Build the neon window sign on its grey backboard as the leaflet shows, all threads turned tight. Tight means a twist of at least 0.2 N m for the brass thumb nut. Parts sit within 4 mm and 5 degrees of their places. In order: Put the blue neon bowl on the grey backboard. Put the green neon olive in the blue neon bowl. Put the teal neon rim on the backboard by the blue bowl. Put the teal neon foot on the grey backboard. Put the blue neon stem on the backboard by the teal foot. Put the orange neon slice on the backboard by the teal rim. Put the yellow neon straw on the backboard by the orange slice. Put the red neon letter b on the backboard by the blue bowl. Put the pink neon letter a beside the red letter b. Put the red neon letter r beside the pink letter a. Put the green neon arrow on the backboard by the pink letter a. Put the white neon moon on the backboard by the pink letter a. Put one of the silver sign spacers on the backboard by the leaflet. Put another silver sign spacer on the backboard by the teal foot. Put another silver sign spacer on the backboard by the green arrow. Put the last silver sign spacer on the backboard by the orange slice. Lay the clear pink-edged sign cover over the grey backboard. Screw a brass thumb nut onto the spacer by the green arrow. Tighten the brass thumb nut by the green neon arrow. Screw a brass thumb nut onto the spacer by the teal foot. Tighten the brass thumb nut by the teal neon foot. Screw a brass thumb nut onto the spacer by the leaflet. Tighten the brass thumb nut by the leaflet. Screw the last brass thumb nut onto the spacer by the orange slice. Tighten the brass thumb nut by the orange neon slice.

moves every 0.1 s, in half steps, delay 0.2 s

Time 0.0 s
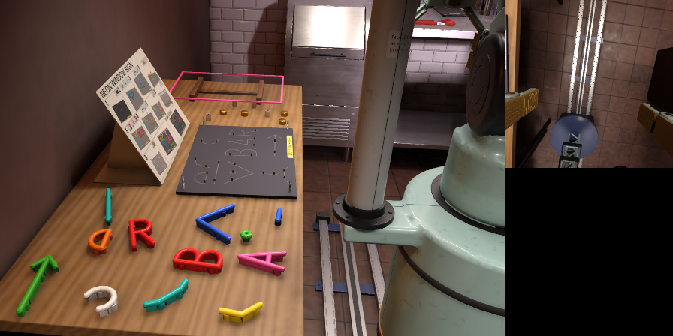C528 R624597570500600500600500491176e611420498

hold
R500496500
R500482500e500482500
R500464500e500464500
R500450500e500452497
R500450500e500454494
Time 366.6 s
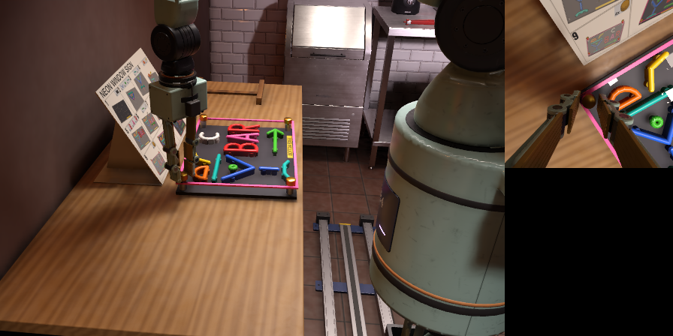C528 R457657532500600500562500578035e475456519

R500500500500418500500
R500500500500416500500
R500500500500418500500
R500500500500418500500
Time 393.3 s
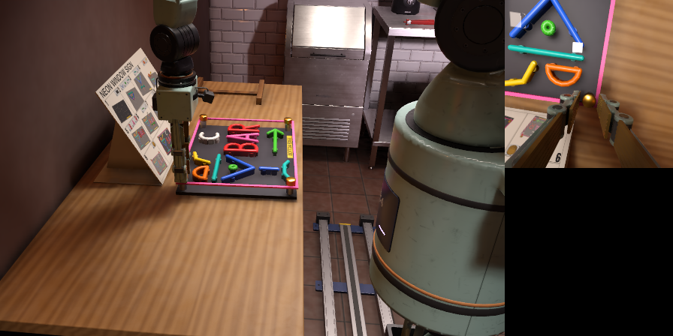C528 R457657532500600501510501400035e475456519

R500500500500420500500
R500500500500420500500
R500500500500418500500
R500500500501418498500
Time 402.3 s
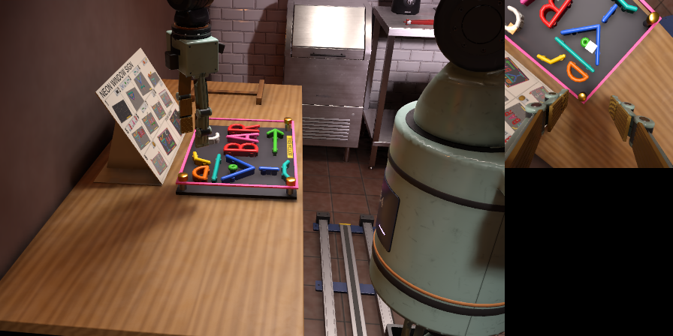C528 R467627531498600501550502413080e492430512

hold
hold
hold
R500500500
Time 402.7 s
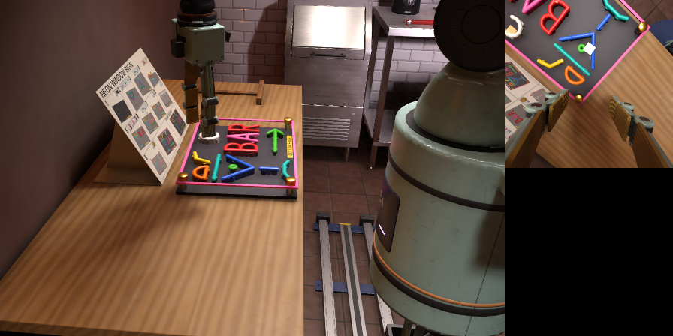C528 R470622531500600501550501414080e498424509

hold
hold
hold
hold
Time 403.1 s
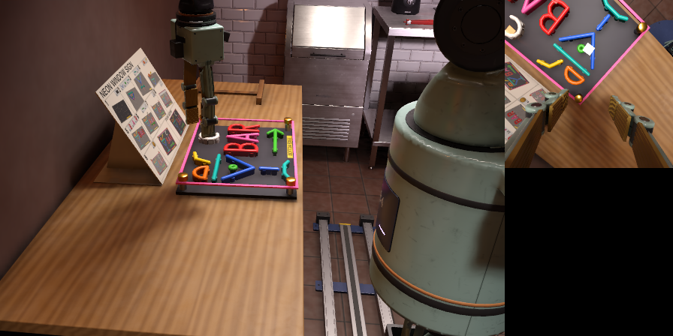C528 R470622531500600500550500414080e497425510

hold
hold
hold
hold
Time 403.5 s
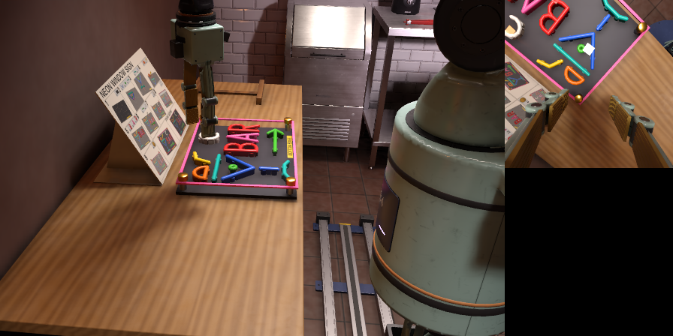C528 R470622531500600500550500414080e497425510

done
